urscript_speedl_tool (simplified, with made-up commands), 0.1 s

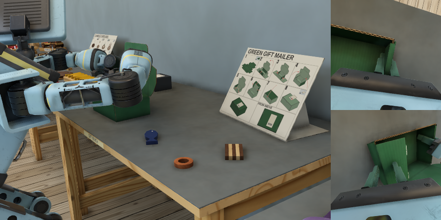R -183 384 1541, -27 87 41, -46 -49 74, 38. L -339 448 1729, -37 90 -22, -53 -1 85, 9. Base. Camera 473, -2 28 96, 100 6 0

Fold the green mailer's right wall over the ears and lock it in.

right: speedl(in_tool([0.008, -0.005, 0.034, 1.03, 0.45, 0.15]), a=5)
right: rq_move(178)
left: speedl(in_tool([0.000, 0.000, 0.000, 0.00, 0.00, 0.00]), a=5)
left: rq_move(241)
set_base([0.000, 0.000, 0.00])
